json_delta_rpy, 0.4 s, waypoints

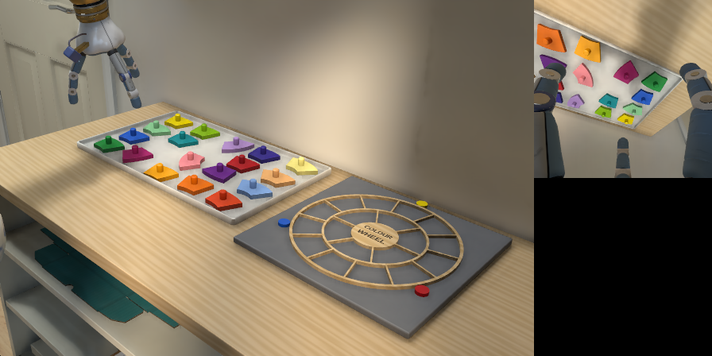R 542 98 174, 20 -1 -98, 17 98 2, 142, tips 0 -82 147, 71 41 147, -71 41 147. Base. Camera -154 -834 543, 71 55 -44, 62 -78 3

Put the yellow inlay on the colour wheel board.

{"arm": {"position": {"x": 0.2, "y": -0.6, "z": -0.1}, "middle": {"middle_x": 0.1, "middle_y": -0.1, "middle_z": 0.0}}, "base": {"forward": 38.3, "left": 70.8, "turn_left": -3.8}}
